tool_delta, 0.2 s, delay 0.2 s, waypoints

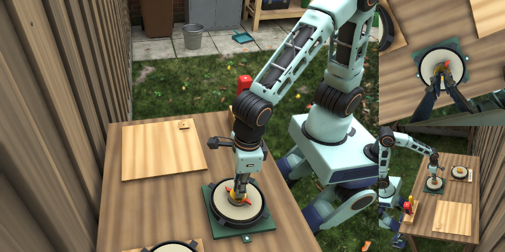R 133 650 486, 0 100 0, -7 1 100, 9. Base. Camera 1603, -1 65 76, 100 1 0

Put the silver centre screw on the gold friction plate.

R500501500500500500513 B500500500
